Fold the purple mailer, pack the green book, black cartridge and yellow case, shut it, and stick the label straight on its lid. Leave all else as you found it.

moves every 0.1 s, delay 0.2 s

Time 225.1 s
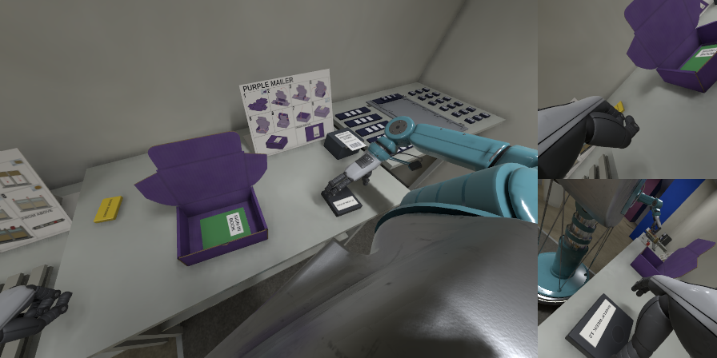C550 R568621340497600499406497465096t516474615i521619616m504619617e619554291 L399607258497599514524514404000t534436602i521458564m505460564e399574156 E461550

R501519499
R501528499
R501531499
R500527500
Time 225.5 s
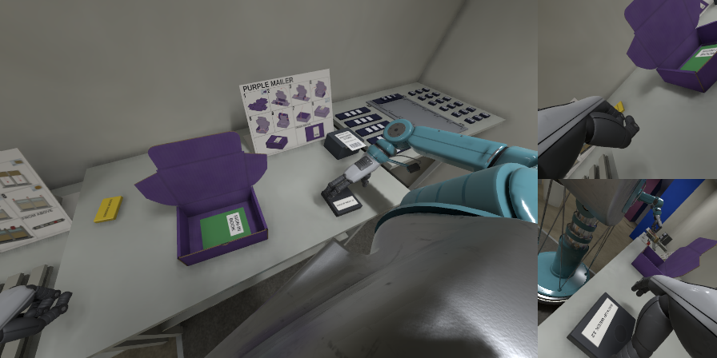C550 R568626339497600499406497465096t516474615i521619616m504619617e618555293 L399607257497599514524514404000t534436602i521458564m505460564e399574156 E461550

R500519500
R500511500
hold
hold
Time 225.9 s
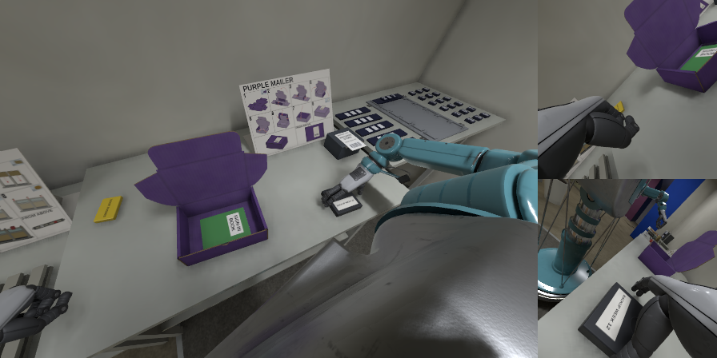C550 R568636339497600499406497466096t516474615i521619616m504619617e617556296 L399607257497599514524514404000t534436602i521458564m505460564e399574156 E461550

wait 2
Rt499502502i500498502m500498502
Rt500505503i500496503m500495503
Rt500505503i500495504m500495504
Ri500494504m500495504
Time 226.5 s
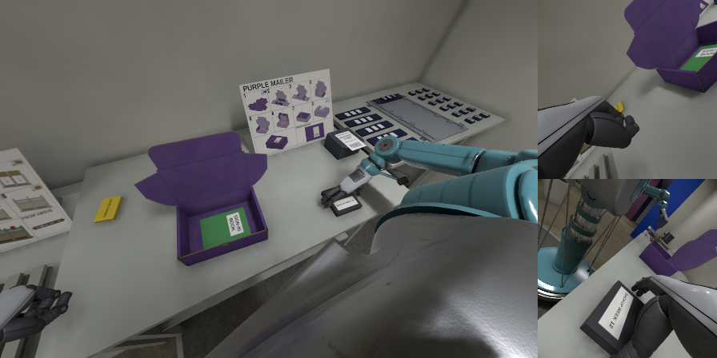C550 R568636339497600499406497465096t515475616i521619616m504619618e617556296 L399607257497599514524514404000t534436602i521458564m505460564e399574156 E461550

Ri500494504m500495503
Rt500501501i500493504m500494503
Rt500502501i500493504m500494503
Rt500502501i500493503m500495502
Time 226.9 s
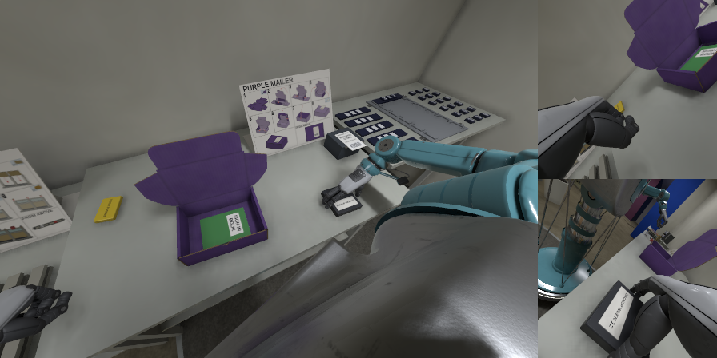C550 R568636339497600499406497465096t515480619i521612621m504612622e617556296 L399607257497599514524514404000t534436602i521458564m505460564e399574156 E461550

Rt500504502i500498501m500495502
R501501500t500505503m500495501
Rm500496500
Rt500505503m500495500
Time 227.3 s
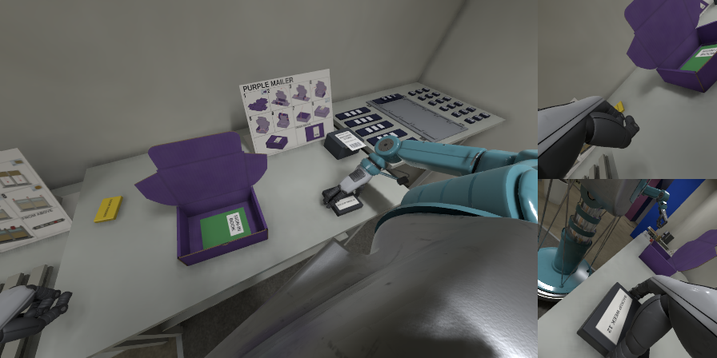C550 R568636339497600499406496465096t515483620i521607624m504606625e617556296 L399607257497599514524514404000t534436602i521458564m505460564e399574156 E461550

Rt500501500m500495500
Rt500507502i500494502m500498500
Rt500520505i500487504m500495501
Rt501533507i500481505m500491501
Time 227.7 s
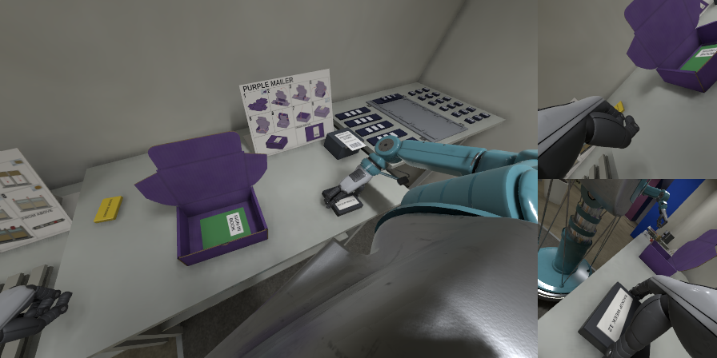C550 R568636339497600499406497466096t515482621i521609623m504602625e617556296 L399607258497599514524514404000t534436602i521458564m505460564e399574156 E461550

Rt501536507i499480505m500488501
Rt501531506i499482504
Ri499480504
Rt500530504i499479505m500488500
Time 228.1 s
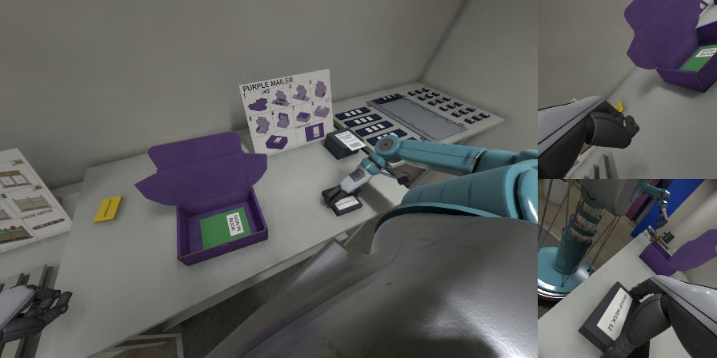C550 R568636339497600499406497466096t515488623i521607624m504603625e617555296 L399607258497599514524514404000t534436602i521458564m505460564e399574156 E461550

Rt500532504
hold
R498490499
R492470498e505496490
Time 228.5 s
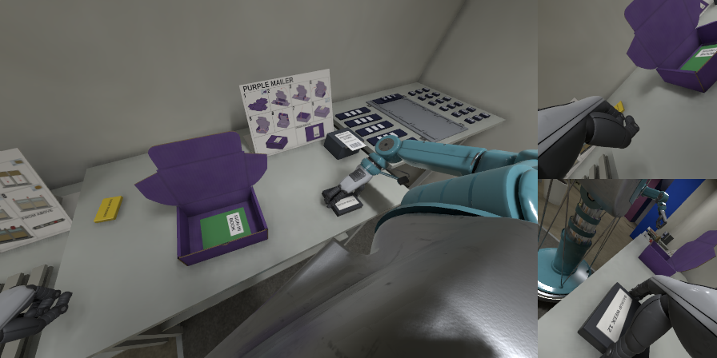C550 R568636339496600498406496465096t515487623i521605624m504601626e617556296 L399607258497599514524514404000t534436602i521458564m505460564e399574156 E461550

R479459493e505495490
R463465487500500500500e502494498
R452475484e498490510
R447481483e496480520
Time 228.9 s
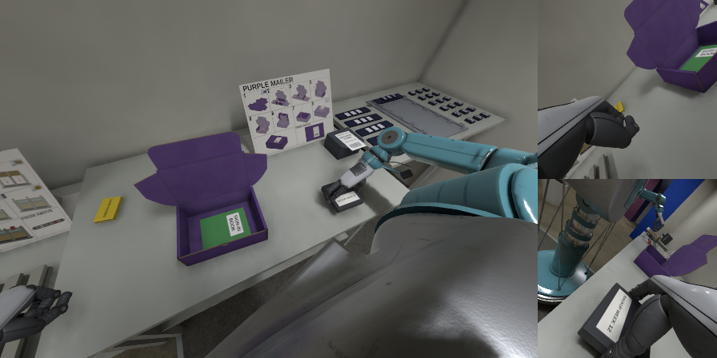C550 R562624337497600499406497466096t515487623i521605624m504601626e618554293 L399607258497599514524514404000t534436602i521458564m505460564e399574156 E461550

R446482483e492475528
R445483482e487479532
R445483482
R446484482
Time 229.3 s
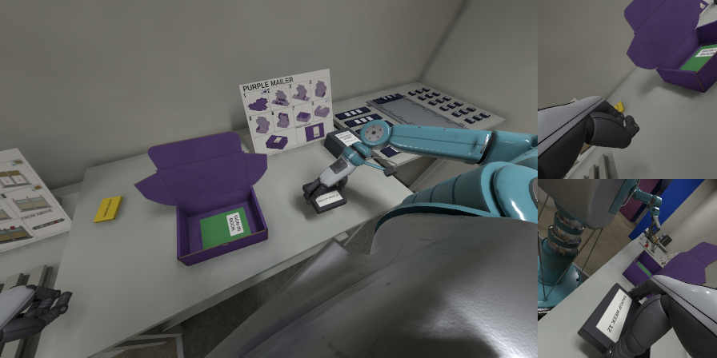C550 R541616330497600499406497465096t515487623i521605624m504601626e615545303 L399607257497599513524514404000t534436602i521458564m505460564e399574156 E461550

R446486482500501501500
R445489482
R444493482
R444497482
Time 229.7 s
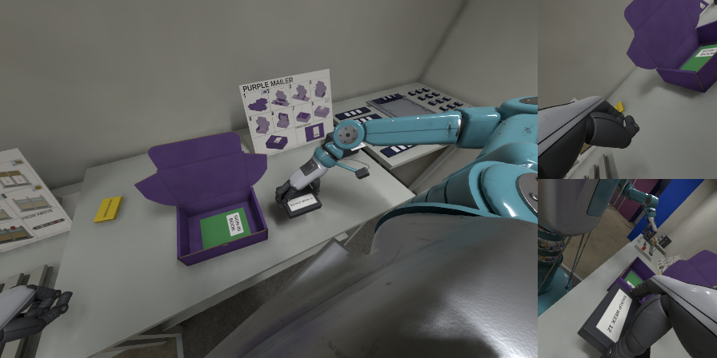C550 R518611323497600499406497466096t515487623i521605624m504601626e604541319 L399608258497599513524514404000t534436602i521458564m505460564e399574156 E461550

R444499482500501500500
R444499483e438491535
R443500483e436491530
R443500483e435495523
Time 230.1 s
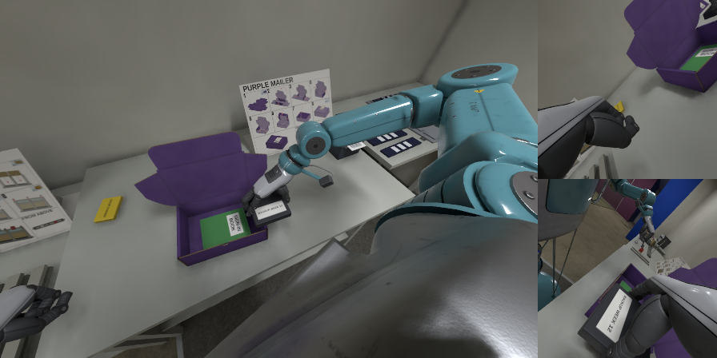C550 R495609315497600498406497467096t515487623i521605624m504601626e582537335 L399608257497599513524514404000t534436602i521458564m505460564e399574156 E461550

R446503489e439501515
R450507500e448503509
R463509506e462505504
R481506506e481504501
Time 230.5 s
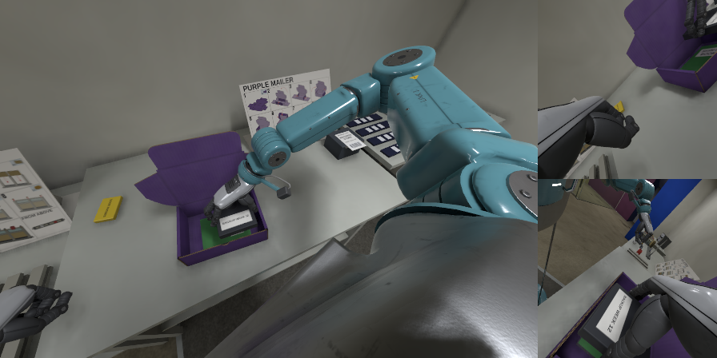C550 R473610309497600498406497467096t515487623i521605624m504601626e556536342 L399607258497599513524514404000t534436602i521458564m505460564e399574156 E461550

Re496501500
hold
hold
hold
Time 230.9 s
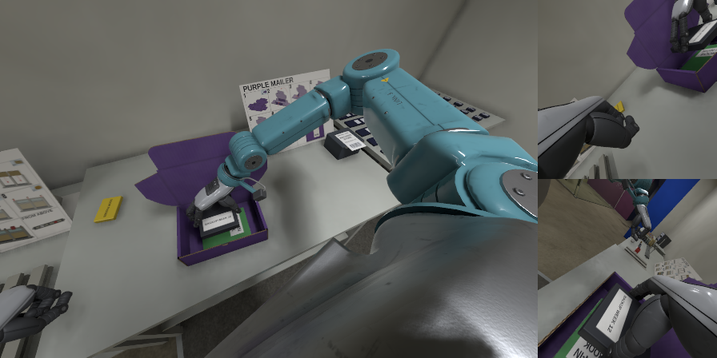C550 R465613311497600498406497467096t515487623i521605624m504601626e551537343 L399608258497599514524514404000t534436602i521458564m505460564e399574156 E461550

hold
R500499501
hold
R500499501
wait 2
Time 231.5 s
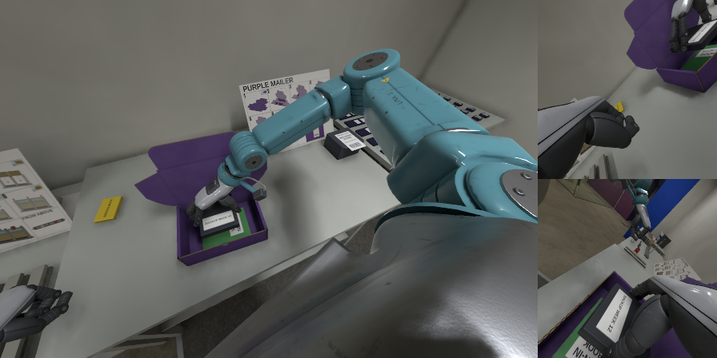C550 R465612311497600499406496467096t515487623i521605624m504601626e552537343 L399608258497599514524514404000t534436602i521458564m505460564e399574156 E461550

hold
R499510504
R499520507500501500500
R499526506
R500527502
R500528500
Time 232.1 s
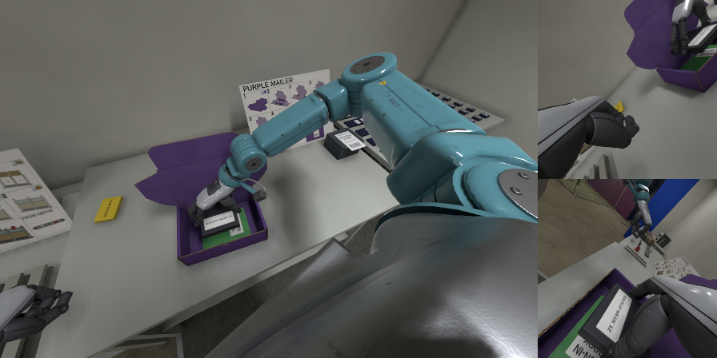C550 R465618313497600499405497468096t515487623i521605624m504601626e551541343 L399608258497599514524514404000t534436602i521458564m505460564e399574156 E461550

R500527500
R500519500
R500511500e497504500
R500507500
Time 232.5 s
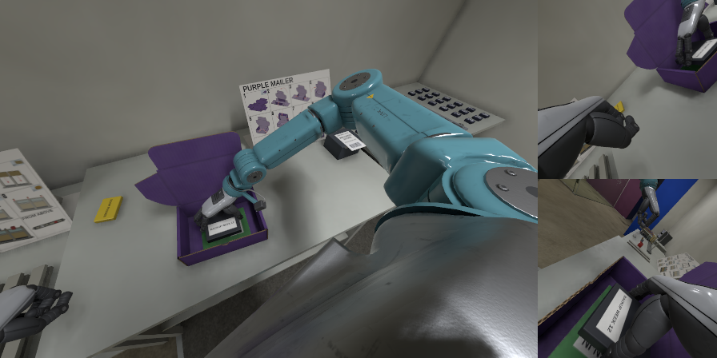C550 R465629313497600498405497468096t515487623i521605624m504601626e549548342 L399608258497599514524514404000t534436602i521458564m505460564e399574156 E461550

R500506500
hold
hold
hold
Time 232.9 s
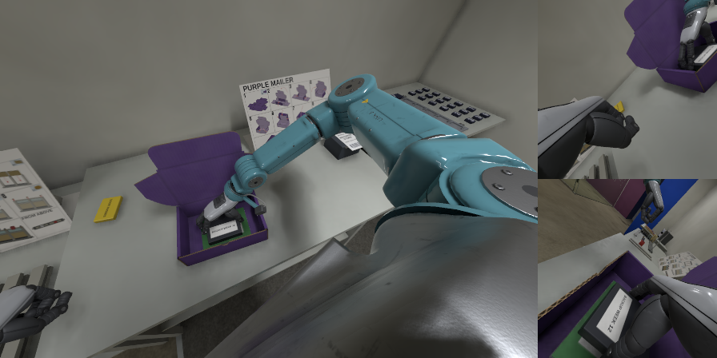C550 R465632313496600498405496468096t515487622i521605624m504601626e548548342 L399607257497599514524514404000t534436602i521458564m505460564e399574156 E461550

Rt500525505i500486504m501492501
Rt500508502i500496501m500497500
R500501500t500499500i500501500m500501500
R500500500i500502500
R501499500t500499500i500502499m500502500
R501498500i500503499m500503500
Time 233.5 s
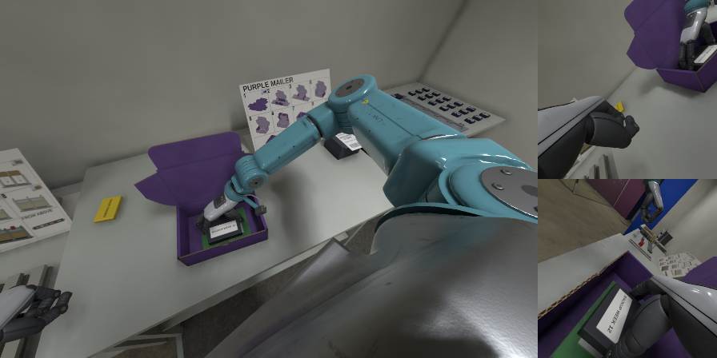C550 R465632313496600498405496468096t515483621i521606624m504602626e548548342 L399607257497599514524514404000t534436602i521458564m505460564e399574156 E461550

R500495500t500497498i500506497m500506498
R500490500i500504498m500507498
R500480500t501500499i500500499m500505498
R500471500t501502501
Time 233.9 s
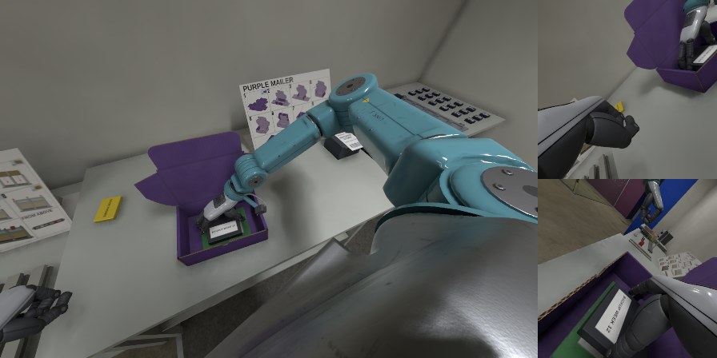C550 R465630313497600499405496468096t515481620i521609623m504608624e548547342 L399607257497599514524514404000t534436602i521458564m505460564e399574156 E461550

R500466499
R501467498t500502501e506479501
R503470491i501504498e505482500
R505476485
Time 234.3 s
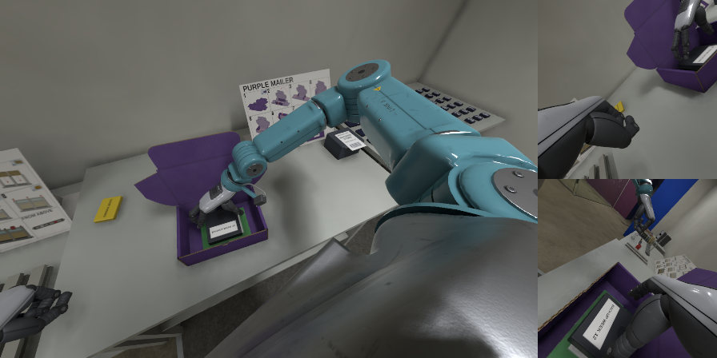C550 R465617313497600499405496468096t516484621i520606624m504610623e551539343 L399607257497599514524514404000t534436602i521458564m505460564e399574156 E461550

R504485488
R502495495
hold
hold
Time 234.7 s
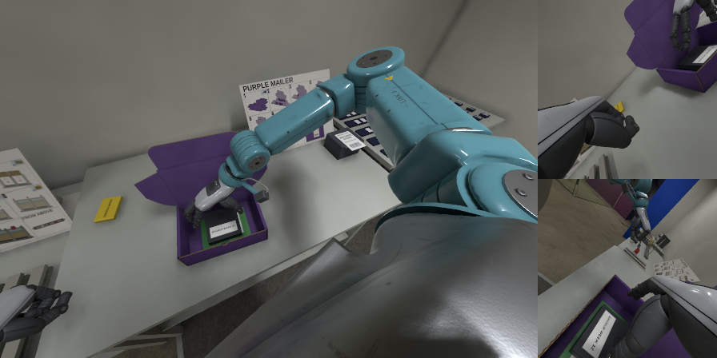C550 R467610309497600499405497468096t515484621i521606624m504610623e553536343 L399607258497599514524514404000t534436602i521458564m505460564e399574156 E461550

hold
hold
hold
R499500499
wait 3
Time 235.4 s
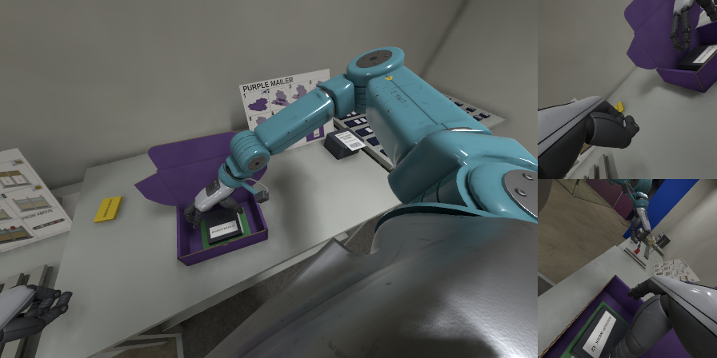C550 R466610308497600499405497468096t515484621i521606624m504610623e553537343 L399607258497599514524514404000t534436602i521458564m505460564e399574156 E461550

R518500509500506502500
R537500519500512503500
R547500524499515504500
R546501524499515504500
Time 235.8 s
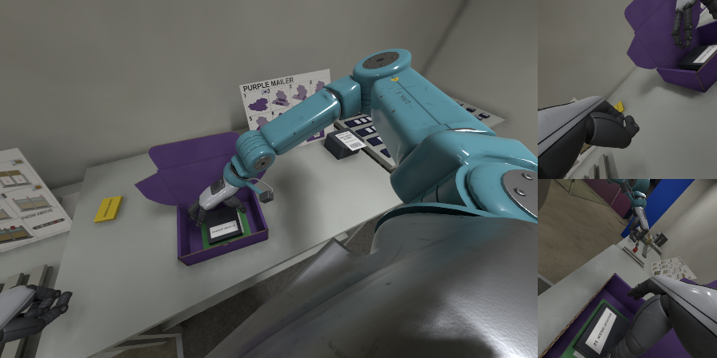C550 R474610312494600499403494476096t515484621i521606624m504610623e563538341 L399608258497599514524514404000t534436602i521458564m505460564e399574156 E461550

R544502523500515503500
R544502524500515503500
R545502524500515503500
R542502522499514503500
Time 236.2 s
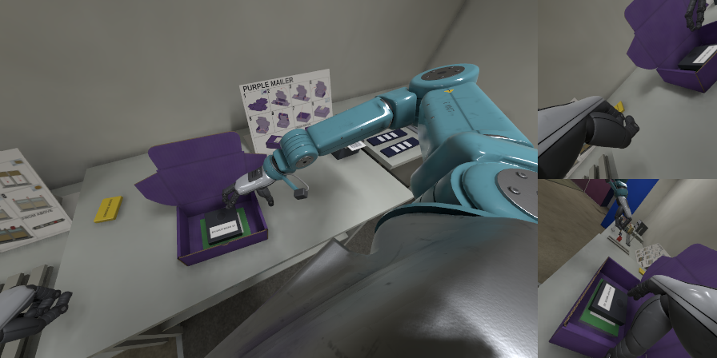C550 R492611322489599500401489497096t515484621i521606624m504610623e589541332 L399607258497599514524514404000t534436602i521458564m505460564e399574156 E461550

R527502514500509501500
R510501505500504500500
hold
hold
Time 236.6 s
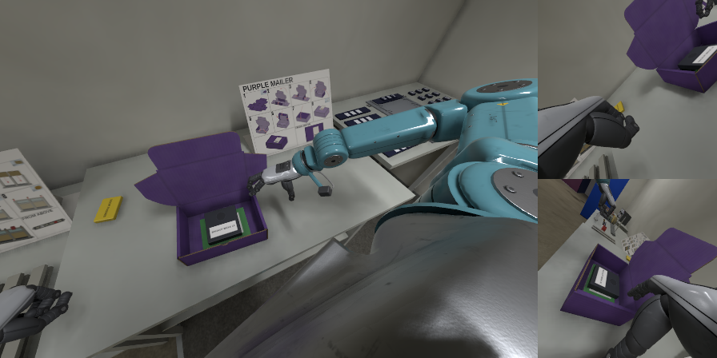C550 R503611328486599501402486511096t515484621i521606624m504610623e601541322 L399607257497599514524514404000t534436602i521458564m505460564e399574156 E461550

hold
B500501495
B501502482
B502503464
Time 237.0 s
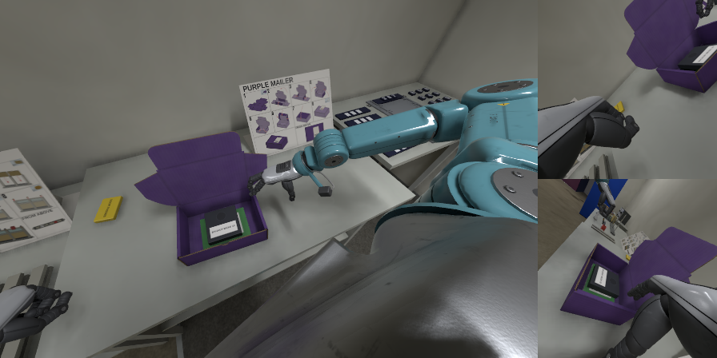C550 R503611328486599501402486511096t515484621i521606624m504610623e601541322 L399607257497599514524514404000t534436602i521458564m505460564e399574156 E461550

B503504449
B504504441
B504504442
B503504451
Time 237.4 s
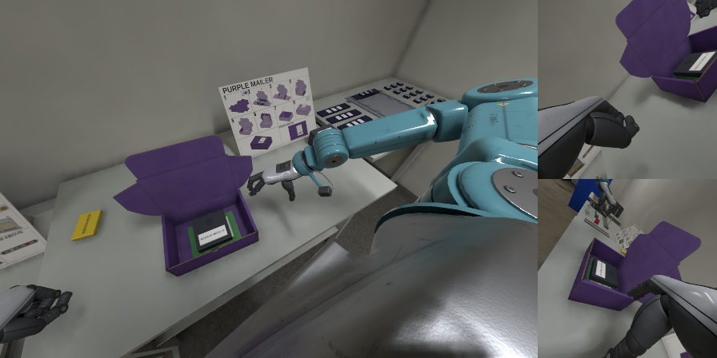C550 R503611328486599502402486511096t515484621i521606624m504610623e601541322 L399607258497599514524514404000t534436602i521458564m505460564e399574156 E461550

B502503466
B501501484
hold
hold
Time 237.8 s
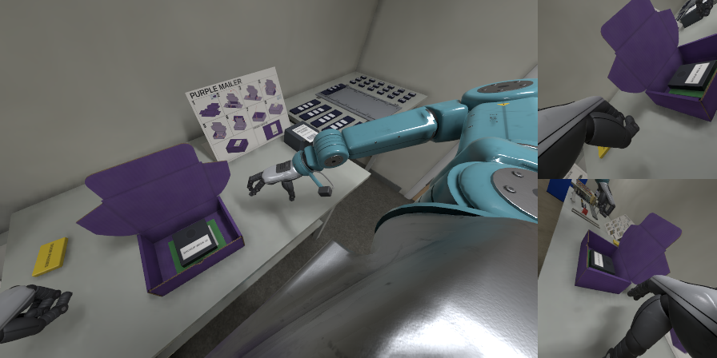C550 R503611328486599501402486511096t515484621i521606624m504610623e601541322 L399607258497599513524514404000t534436602i521458564m505460564e399574156 E461550

hold
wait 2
E505500
E526500
E558500
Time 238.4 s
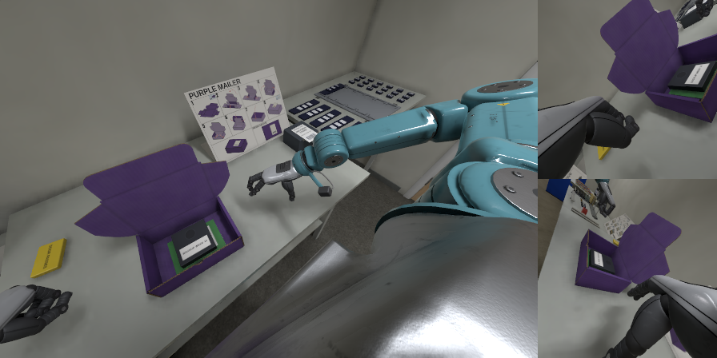C550 R503611328486599501402486511096t515484621i521606624m504610623e601541322 L399607258497599514524514404000t534436602i521458564m505460564e399574156 E461550

E592500
E619500
E634500
E634500
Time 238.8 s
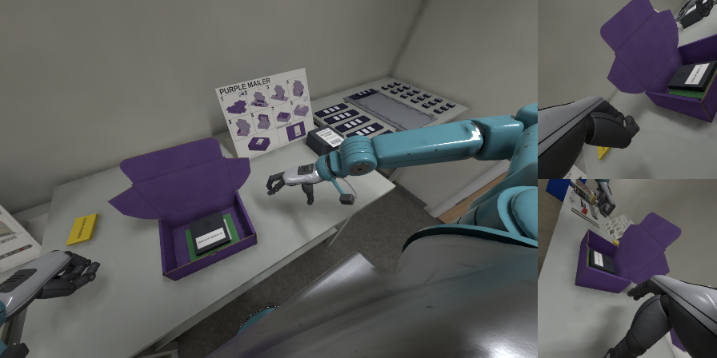C550 R528611324487599505408486536096t515484621i521606624m504610623e621541293 L410607283501599514499514401000t534436602i521458564m505460564e383574185 E476550

E619500
E591500
E556500
hold
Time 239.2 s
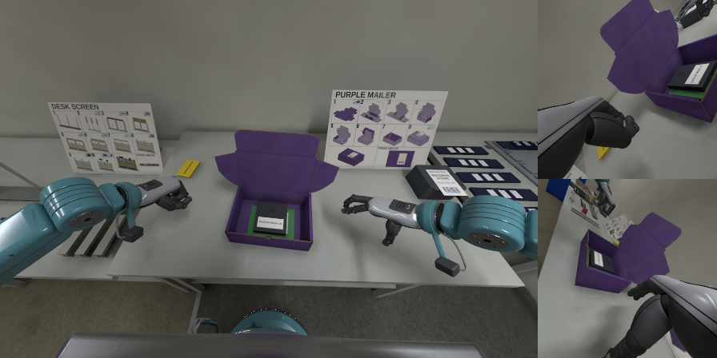C550 R574611295492599511441486579096t515484621i521606624m504610623e636541220 L451607324508599511447514417000t534436602i521458564m505460564e377574254 E508550

hold
hold
hold
hold
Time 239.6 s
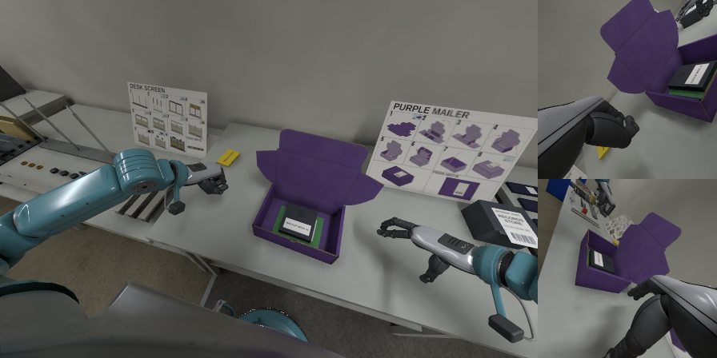C550 R582611285493599512452486587096t515484621i521607624m504610623e634541202 L465607330509599510436514425000t534436602i521458564m505460564e382574271 E516550

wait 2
Lt500506506i500501512m500500505
Lt502533521i501486541m500492528
Lt489570521i502442552m499462549
Lt482586503i501413530m499426543
Lt482568489m499417518
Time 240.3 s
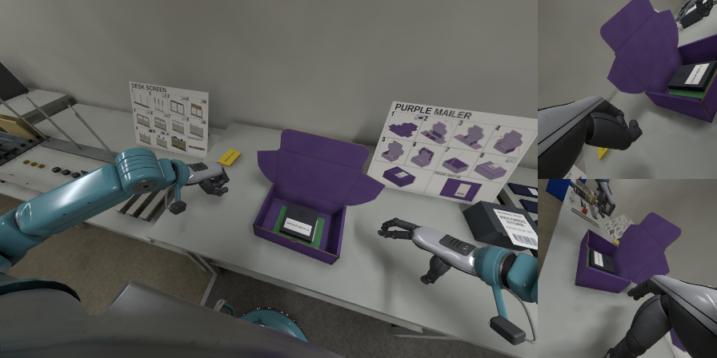C550 R582611285493599512452486587096t515484621i521607624m504610623e634541201 L465607330509599510435514425000t535464622i522447604m505454591e382574271 E516550

Lt489541481i498461489
Lt497518487i499487493
Lm500492495
Li500498499m500497498
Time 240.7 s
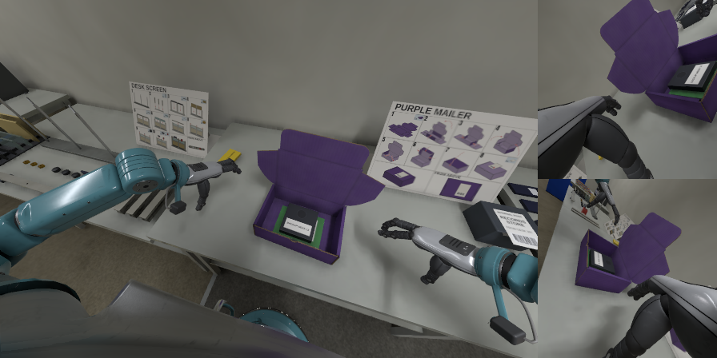C550 R582611285493599512452486587096t515484621i521607624m504610623e634541201 L465607330509599510435514425096t516534609i521372608m504372610e382574271 E516550

hold
L500501503t498497501i500503503m500502503
L498504521499498501500t498492506i500509507m500509507
L497508541498496501500t499488509i500512510m500512510
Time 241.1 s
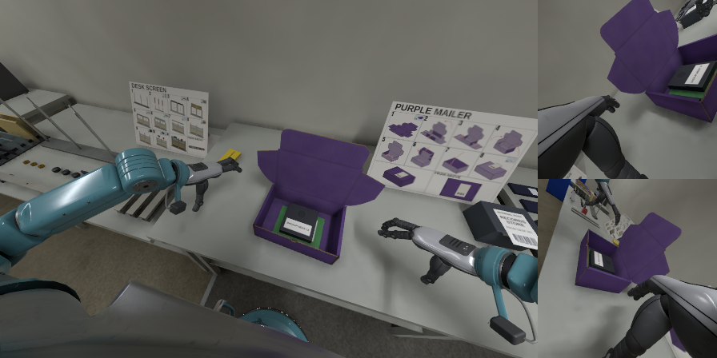C550 R582611285493599512452486587096t515484621i521607624m504610623e634541201 L465608330509599510435514425096t517536607i521371607m504370609e382574271 E516550

L496510551498494501500t500489508i500513509m500513509
L496511552498494501500t500492506i500505504m500505504
L495510552498495502500t500495503i500504503m500504503
L495510552499495502500t500500501i500501501m500501500
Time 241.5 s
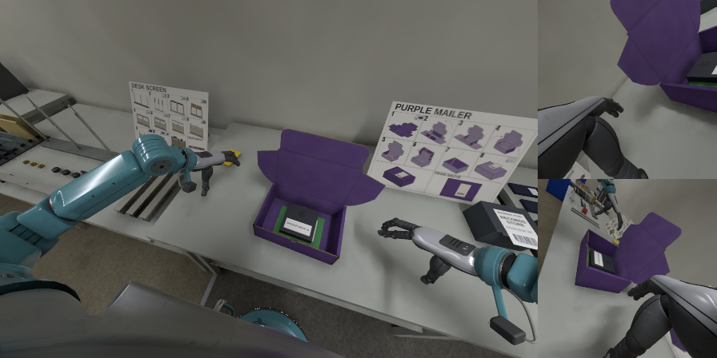C550 R582611285493599512452486587096t515484621i521607624m504610623e634541201 L463611348507599507441510420096t515524616i521384618m504383619e390579280 E516550

L496510552499494502500t500498500i500509504m500505502
L496511552499494502500t500504498i500501501m500501501
L495510552499494502500t500499500
L495511552498495501500t500494502i500502500m500501500
